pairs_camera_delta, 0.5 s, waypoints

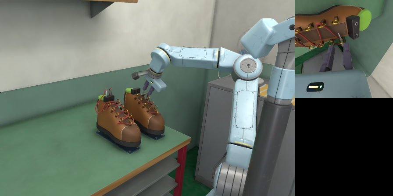R -6 -44 1146, -36 67 64, -61 -70 38, 24. Base. Camera 563, 5 -93 -36

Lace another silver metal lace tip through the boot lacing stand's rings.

position x=-18 y=+21 z=+3 rotation rx=+2.3 ry=+2.9 rz=-1.6 grip=+1 | base forward=+0 left=+0 turn_left=+0.0
